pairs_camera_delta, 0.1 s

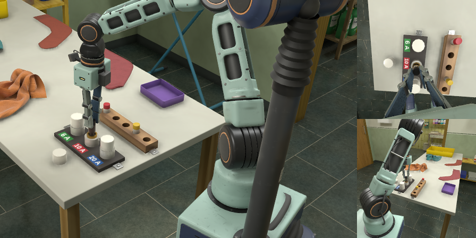R -252 -2 1454, -10 84 54, 44 -45 78, 21. Base. Camera 897, 8 -84 -53

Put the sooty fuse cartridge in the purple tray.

position x=+9 y=-31 z=-9 rotation rx=-0.1 ry=+1.1 rz=+0.7 grip=-20 | base forward=+0 left=+0 turn_left=+0.0
